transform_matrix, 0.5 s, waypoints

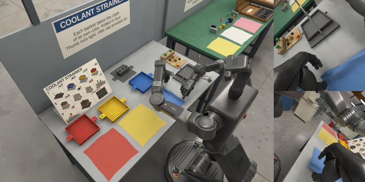R 306 -84 51, 0 25 -97, 0 97 25, 25, tips 15 19 124, 15 75 125, 6 43 74, -10 40 66, -21 39 60. L 515 -82 51, 0 24 -97, 0 97 24, 41, tips 15 -19 124, 24 -75 125, 7 -75 125, -10 -40 66, -21 -40 59. Base. Camera -73 859 1188, 45 -48 -75, -73 -68 0
right matrix: -1.000 0.004 0.002 0.306 0.004 0.969 0.246 -0.084 -0.001 0.246 -0.969 0.051; gripper: 0.025; thumb: 0.015 0.019 0.124; index: 0.015 0.075 0.125; middle: 0.006 0.043 0.074; ring: -0.010 0.040 0.066; little: -0.021 0.039 0.060
left matrix: -1.000 0.003 0.002 0.515 0.004 0.970 0.242 -0.082 -0.001 0.242 -0.970 0.051; gripper: 0.041; thumb: 0.015 -0.019 0.124; index: 0.024 -0.075 0.125; middle: 0.007 -0.075 0.125; ring: -0.010 -0.040 0.066; little: -0.021 -0.040 0.059
base: 0.000 0.000 0.000

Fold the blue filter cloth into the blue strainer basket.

right matrix: -1.000 0.004 -0.001 0.306 0.004 1.000 0.001 -0.083 0.001 0.001 -1.000 0.086; index: 0.015 0.074 0.125; ring: -0.010 0.041 0.065
left matrix: -1.000 0.004 0.001 0.515 0.004 1.000 -0.002 -0.082 -0.001 -0.002 -1.000 0.087; index: 0.023 -0.075 0.125; little: -0.021 -0.039 0.059
